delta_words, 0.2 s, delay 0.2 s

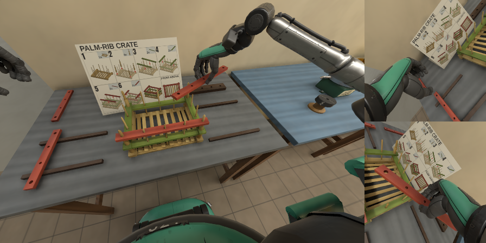R 91 262 419, -2 100 -2, -77 0 64, 20, tips 16 30 124, 21 66 125, 4 65 125, -13 63 122, -27 63 109. L -423 192 267, -1 100 1, -12 1 -99, 40, tips 15 -19 125, 21 -74 125, 4 -74 125, -12 -75 121, -27 -77 109. Base. Head -14 44. Camera 465, 2 78 62, 100 -3 0

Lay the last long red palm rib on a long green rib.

R left 102 up 8 away 1 cw 16 close 15t501525491i499484495m500495498r500497499l500500500 L right 0 tipaway 0 close 1t500500500i500500500m500500500r500499500l500500500
